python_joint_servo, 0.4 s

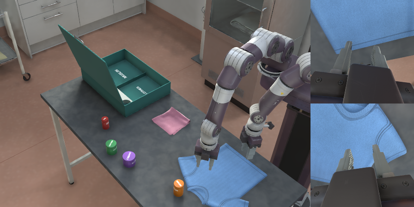R joints 6 58 22 80 -2 18 -26, 485 -236 87, 3 -1 -100, 36 -93 2, 42. L joints -53 38 63 54 -8 23 21, 312 -127 90, 7 0 -100, -63 -77 -4, 42. Torso joints 878. Base. Camera 1388 226 1317, -58 -47 -66, -63 78 0
right.servo_j([0.105, 1.019, 0.390, 1.397, -0.028, 0.307, -0.450])
right.gripper.move(0.042)
left.servo_j([-0.930, 0.657, 1.101, 0.944, -0.139, 0.402, 0.372])
left.gripper.move(0.042)
torso.move(0.878)
base.move(0.000, 0.000, 0.000)

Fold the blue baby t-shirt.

right.servo_j([0.134, 1.177, 0.228, 1.318, -0.017, 0.404, -0.204])
left.servo_j([-1.016, 0.796, 1.009, 0.828, -0.067, 0.493, 0.623])
